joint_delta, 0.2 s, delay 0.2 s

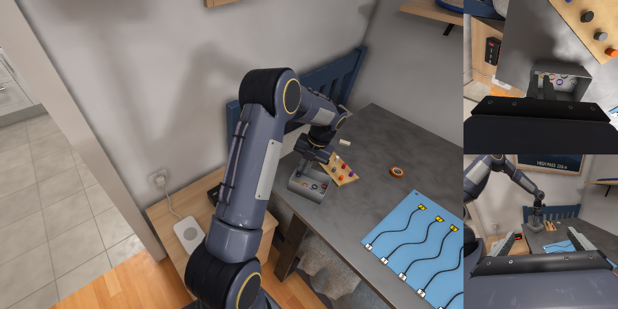R joints 15 16 -2 124 74 74 27, 418 -92 260, 24 97 -7, 96 -23 14, 110. L joints 24 37 2 80 -27 64 21, 498 426 61, -14 4 -99, 49 -87 -10, 10. Torso joints 521. Camera 41 71 698, 31 61 -73, 88 -47 -2

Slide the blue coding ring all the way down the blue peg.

L505524494498495476502500
